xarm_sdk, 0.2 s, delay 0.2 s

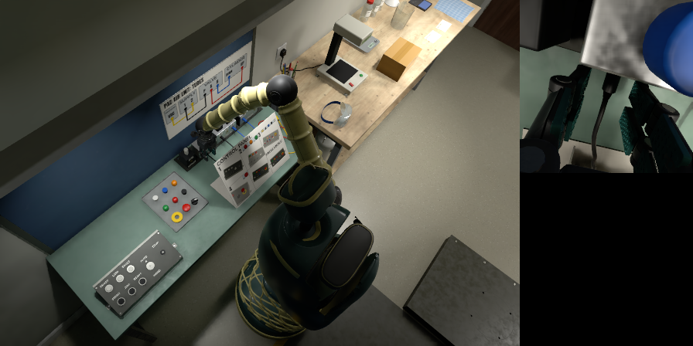R 693 -142 67, -2 1 -100, -6 -100 -1, 43. Base. Camera -24 521 1603, 25 -42 -87, -78 -62 8
arm.set_servo_cartesian([693.5, -142.1, 66.8, -179.7, 1.4, -3.4])
arm.set_gripper_position(325)
base.move(0.0, 0.0, 0.0)

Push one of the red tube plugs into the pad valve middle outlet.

arm.set_servo_cartesian([678.0, -169.3, 111.8, -179.7, 1.4, -9.2])
